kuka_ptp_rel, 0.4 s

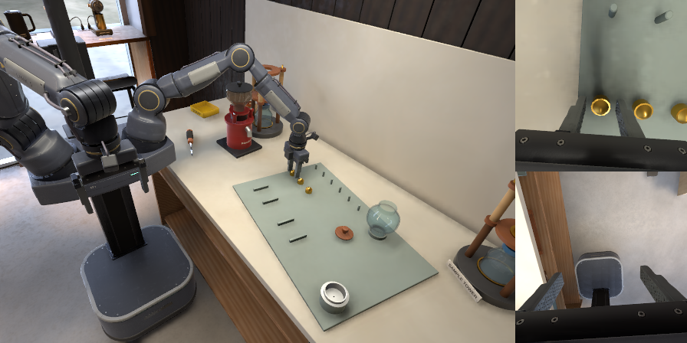R joints -33 38 -14 75 -11 76 25, 511 -57 318, 0 0 -100, 0 -100 0, 110. L joints 56 50 8 68 -25 49 43, 392 620 29, 0 0 -100, 98 -18 0, 42. Torso joints 579. Base. Camera 1094 -131 781, -62 50 -60, 60 80 4

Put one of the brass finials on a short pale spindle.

R: PTP_REL {A1 0.00, A2 0.04, A3 0.00, A4 -0.05, A5 0.00, A6 0.03, A7 0.01}
L: PTP_REL {A1 -0.03, A2 0.38, A3 -0.10, A4 -0.36, A5 0.05, A6 0.13, A7 -0.07}
L: GRIP(2.0)
